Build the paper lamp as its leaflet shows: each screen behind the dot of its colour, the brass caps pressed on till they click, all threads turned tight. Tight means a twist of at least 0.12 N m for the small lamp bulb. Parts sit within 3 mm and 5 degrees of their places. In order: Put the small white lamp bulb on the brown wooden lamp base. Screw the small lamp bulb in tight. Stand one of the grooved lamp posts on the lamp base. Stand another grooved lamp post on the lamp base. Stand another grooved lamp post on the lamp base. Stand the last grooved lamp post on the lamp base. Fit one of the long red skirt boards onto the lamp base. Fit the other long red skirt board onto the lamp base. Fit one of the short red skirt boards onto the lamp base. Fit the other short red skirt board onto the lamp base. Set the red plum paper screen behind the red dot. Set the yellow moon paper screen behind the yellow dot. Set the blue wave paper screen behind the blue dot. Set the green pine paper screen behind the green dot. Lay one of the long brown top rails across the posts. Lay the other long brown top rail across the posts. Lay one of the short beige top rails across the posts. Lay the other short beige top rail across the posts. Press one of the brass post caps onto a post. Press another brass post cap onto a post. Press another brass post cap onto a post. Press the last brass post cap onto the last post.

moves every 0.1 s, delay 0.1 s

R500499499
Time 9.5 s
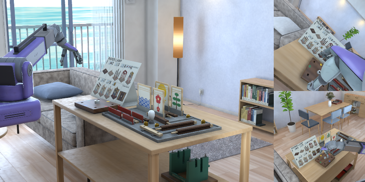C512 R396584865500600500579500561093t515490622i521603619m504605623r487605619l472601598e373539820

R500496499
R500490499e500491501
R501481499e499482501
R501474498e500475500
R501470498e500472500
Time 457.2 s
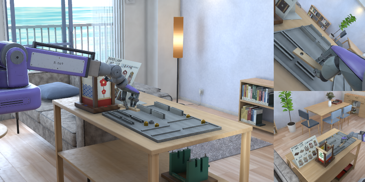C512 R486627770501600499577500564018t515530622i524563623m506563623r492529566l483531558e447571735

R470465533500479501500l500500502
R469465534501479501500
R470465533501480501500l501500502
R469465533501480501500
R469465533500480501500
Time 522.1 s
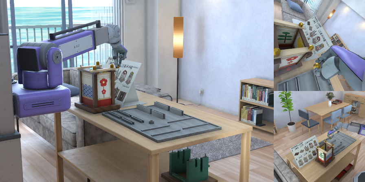C512 R466580828500600499528500596014t514533622i523562623m506562622r492528564l483531557e451533778

R450486528501489501500
R449490528501489501500
R449494528501489501500
R449496529500488501500
R449497529500488501500
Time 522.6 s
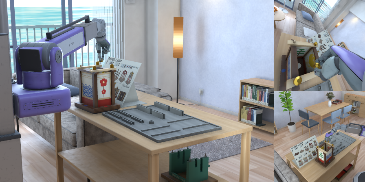C512 R441574842501600500509500600014t514533622i523562623m506562622r492528564l483531557e435528790

R450498528501489500500
R453501525501490500500
R459503522501491501500
R469508517500493501500
R479511511500495501500
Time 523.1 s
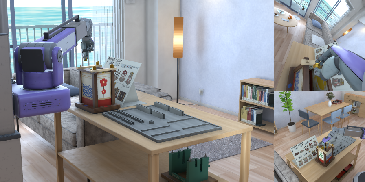C512 R418575856501600500491500600014t514533622i523562623m506562622r492528564l483531557e420528803

R489508505
hold
R500499499501500500500
hold
hold
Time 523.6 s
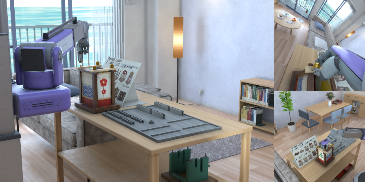C512 R412578859500600500487500599014t514533622i523562623m506562622r492528564l483531557e416530807

hold
hold
R501499499
hold
R501499498
R501499498
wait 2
R500499499
hold
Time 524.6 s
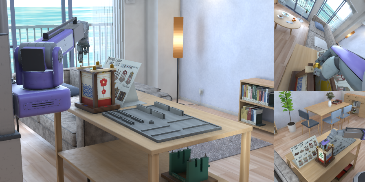C512 R412578859500600500487500599014t514533622i523562623m506562622r492528564l483531557e416531806

hold
R500500499
R500501498
R500503498500500501500
R501503498501500501500
R501503498501500501500
R501503498
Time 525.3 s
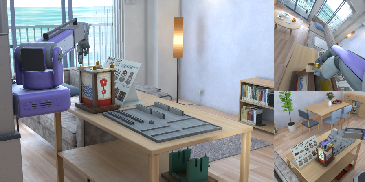C512 R412579858499600501487499599014t514533622i523562623m506562622r492528564l483531557e416532806

R500503498
R500503498
R500503499
R500503499
R500503499
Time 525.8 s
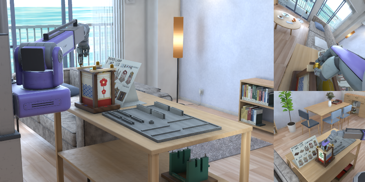C512 R412582858499600501487499599014t514533622i523562623m506562622r492528564l483531557e417534806

R500504499
R500504499
R500503499
R500502498
R501502499
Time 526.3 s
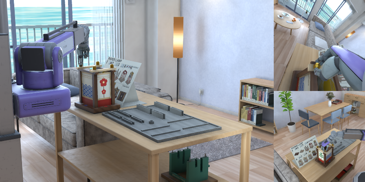C512 R412584858499600501487499599014t514533622i523562623m506562622r492528564l483531557e417536806

R501503499
R500504499
R500499499
hold
hold
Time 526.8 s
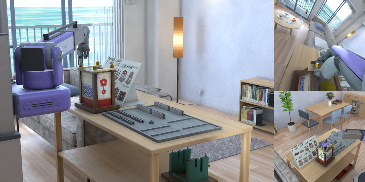C512 R412584858499600501487499599014t514533622i523562623m506562622r492528564l483531557e417536806

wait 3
Rt502515495i499492498
Rt501507498i500496499m500496499r500500499
Rt500499500i499500500m500501500r500499500l499500500
Ri500501500r499500500l499500500
Rm500501500r500500499l501500500
Rt500499500i500501500m500501500r500501500l501500500
Ri500501500m500502500
Rt500495500i499506500m500506500r500500502l500500502
Rt501492500i500510500m500508500r500500503l500501505
Rt501494500i500507500m500506500r499501509l500500506
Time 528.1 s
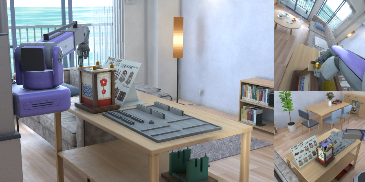C512 R412584858499600501487499599021t514529622i524565623m506566623r492529565l483531557e417536806

Ri500503500l500501509
Rl500500505
Rr500502505l499501504
Rr500501503l500501502
Rr500501503l500501505
hold
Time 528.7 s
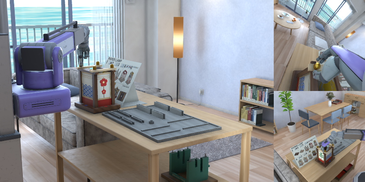C512 R412584858499600501487499599033t515523622i523572623m506572623r492531576l482532566e417536806

hold
R497488493
R493478487t500499500i500501500m500501500
R486473477t500496500i500504500m500504500
R481475469t500492500i500508500m500508500
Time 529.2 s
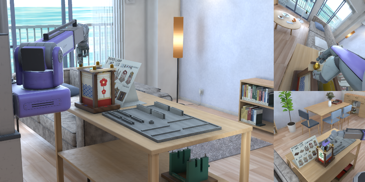C512 R411580856499600501487499599034t515523622i523572623m506572623r492531578l482532570e416533804

R475478460500500501500t500490500i500510500m500510500
R472479455t500489500i500511500m500511500
R470481452t500489500i500511499m500511500
R470482452t500492500
R471483454
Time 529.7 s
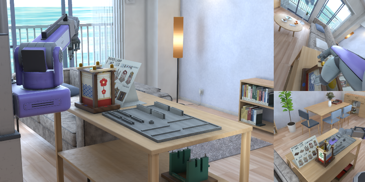C512 R399570837499600502487498599062t515510622i523586623m506586623r492531578l482532570e406525785

R472484456
R476486462
R481489468
R489493481
R496497492
